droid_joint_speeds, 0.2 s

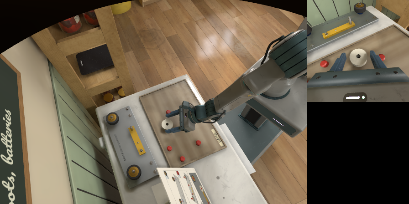R joints -14 38 -27 134 -152 36 12, 539 -188 43, 59 -55 -59, -69 -72 -1, 67. Torso joints 521. Base. Camera 799 107 919, -28 -42 -86, -75 66 -8

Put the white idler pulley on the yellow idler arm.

[-0.02, 0.22, -0.03, -0.08, -0.03, 0.04, 0.19, 0.39, -0.004, 0.000, 0.000, 0.00]
